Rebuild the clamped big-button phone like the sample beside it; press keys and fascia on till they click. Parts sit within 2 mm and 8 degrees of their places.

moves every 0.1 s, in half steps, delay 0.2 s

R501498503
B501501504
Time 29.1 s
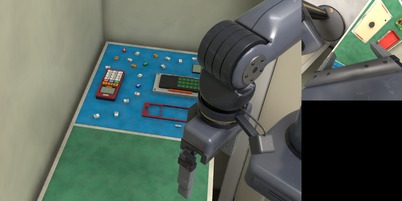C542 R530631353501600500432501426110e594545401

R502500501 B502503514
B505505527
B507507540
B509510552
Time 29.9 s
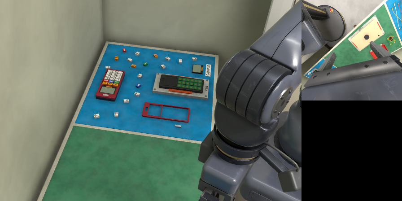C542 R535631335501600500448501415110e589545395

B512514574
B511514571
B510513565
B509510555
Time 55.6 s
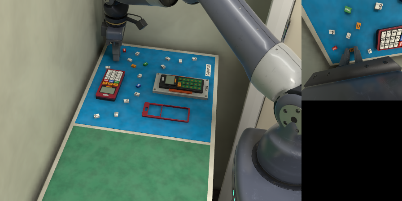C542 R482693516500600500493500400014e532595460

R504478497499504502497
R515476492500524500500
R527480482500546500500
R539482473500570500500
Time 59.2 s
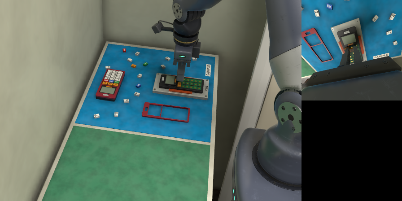C542 R531685483500600500515500599014e559558441

R501510498
R500506500500500500505
hold
R501500498
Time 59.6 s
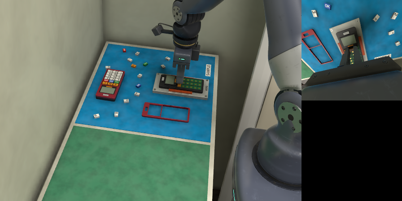C542 R531687483500600500517500599014e558559443

hold
R501496498
R500490500
R503490508
R504498518
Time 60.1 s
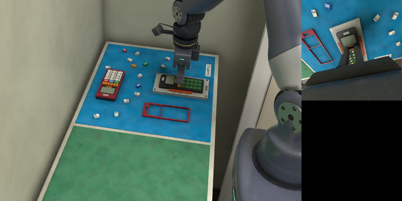C542 R531687483500600500516500599019e558559443

R506512519
R504522511
R501522503
hold
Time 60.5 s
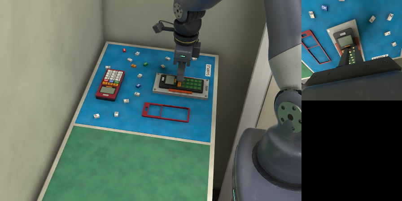C542 R532687486500600500516500599019e559560444

hold
R502500501
R498484504503498499507
R482480513503480499500
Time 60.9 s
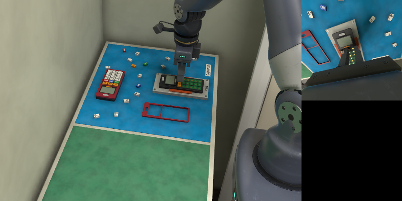C542 R532688486499600499516501599019e558560445

R460484522503460499500
R439492532500442500500
R427496542500428500500
R421502545500420500500
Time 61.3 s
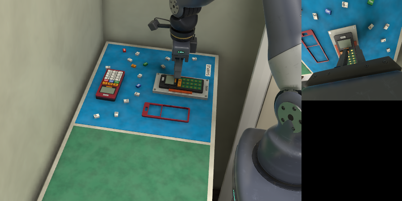C542 R528685489500600500502500600026e557561444

R421506545500420500500
R422512543502422501500
R426516543502424501500
R434518536500434500500
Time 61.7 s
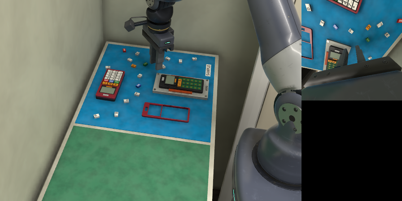C542 R513685497500600499454501589026e549569450

R452516527500450500500
R475508514502472501500
hold
R501498498
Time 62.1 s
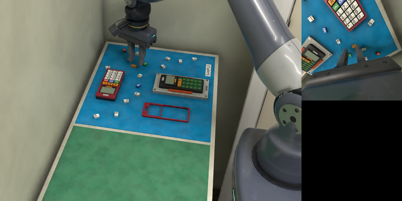C542 R497689506501600499414501551026e540579455

hold
R501502498
R501512498499500502500
R503520499499500502494
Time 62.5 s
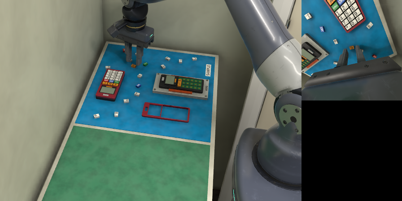C542 R496689507500600500412500548026e540580455

R502516501500500500500
R501506498500500500489
R501502498
R501498498
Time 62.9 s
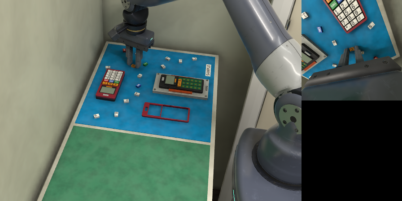C542 R496693507500600500412500548020e539582456

R501490498
R504478497500496500497
R518472491500476500500
R534472481500450500500
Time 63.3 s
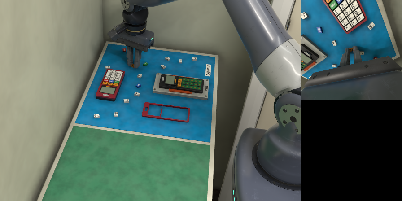C542 R496692507500600500412500548014e539581456

R550474472500426500500
R560476466501410498500
R565480466501406498500
R566484464500402500500
